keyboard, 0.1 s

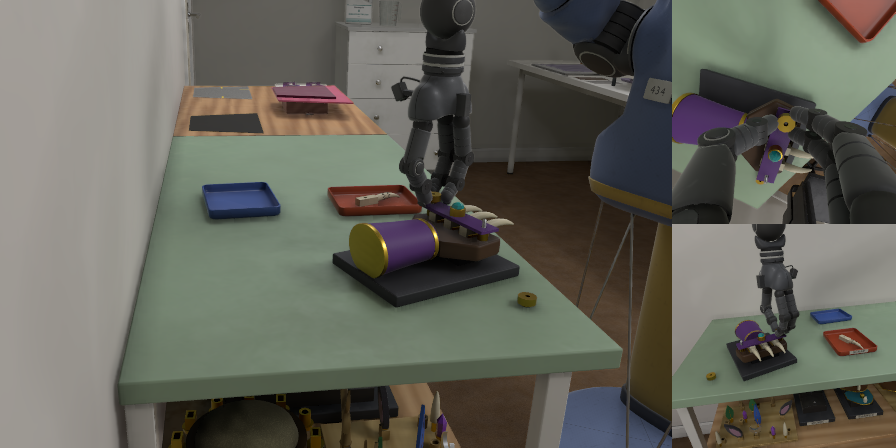R 158 303 994, 0 100 0, 72 0 70, 13, tips 0 -19 176, 15 17 178, -15 17 178. Camera 1225, 1 34 94, 100 -3 0

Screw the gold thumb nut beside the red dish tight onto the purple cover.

> e11 x13
